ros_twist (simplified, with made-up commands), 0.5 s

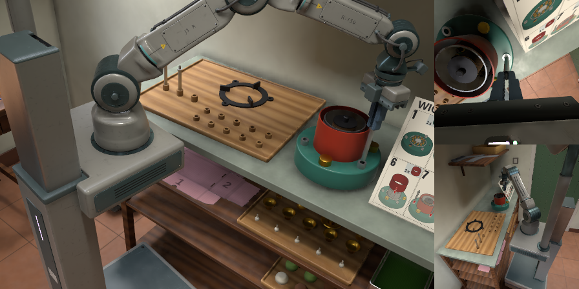R 488 -482 211, 1 0 -100, -36 -93 0, 7. Base. Camera -450 -823 786, 59 55 -59, 71 -71 4

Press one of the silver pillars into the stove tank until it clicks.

twist: {linear: {x: 0.003, y: 0.001, z: -0.010}, angular: {x: 0.00, y: 0.00, z: 0.00}}
gripper: {position: 0.000}
cmd_vel: {linear: {x: 0.000, y: 0.000}, angular: {z: 0.000}}
